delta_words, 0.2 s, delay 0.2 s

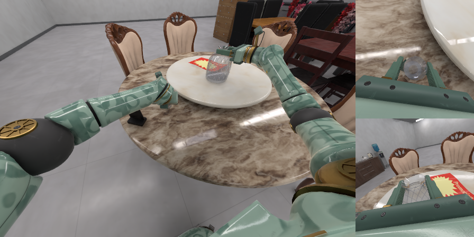R 222 198 656, -70 8 71, 71 0 71, 48. L -53 376 465, 3 75 66, 100 -1 -3, 55. Camera 420, 0 73 68, 100 0 0

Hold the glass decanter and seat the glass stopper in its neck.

R up 3 tipaway 0 close 10 L right 1 up 9 near 1 close 10
